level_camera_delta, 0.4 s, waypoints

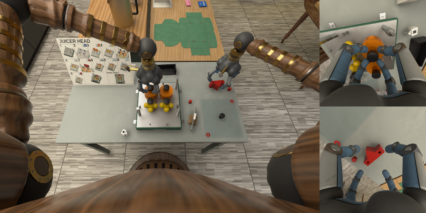R 388 748 560, 0 100 0, -10 0 99, 104, tips 0 -62 179, 61 0 179, 0 62 179, -62 0 179. L -53 704 464, 0 100 -1, -60 1 80, 43, tips 0 31 179, 32 0 179, 0 -31 179, -31 0 179. Base. Head 0 64. Camera 839, 0 90 43, 100 0 0

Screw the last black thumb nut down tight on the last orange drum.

R500500500500500500499t500501500i501500500m500500500r500500500 L500501499500412500499t500500500i500500500m501500501r499500500 B500500500
